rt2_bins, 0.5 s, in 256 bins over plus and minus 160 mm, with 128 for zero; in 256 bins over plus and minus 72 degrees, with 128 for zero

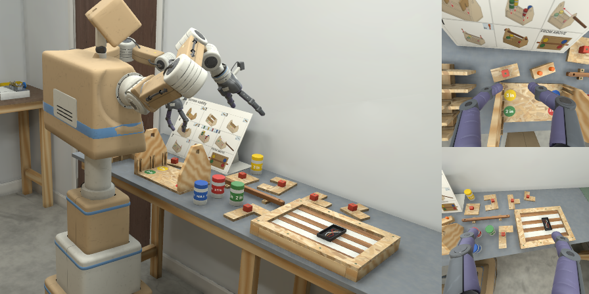R 322 -434 1280, 68 -7 -73, -4 -100 6, 126, tips 0 -74 146, 0 74 147. L 475 158 1034, 21 -6 -97, 23 -97 11, 44, tips 0 30 146, 0 -30 147. Base. Camera -818 -1637 1675, 62 72 -31, 77 -64 7

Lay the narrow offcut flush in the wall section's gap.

0 128 128 128 128 128 128 0 128 128 128 128 128 128 133 140 61 136 138 146 167 128 128 128 128 128 128 128 128 128
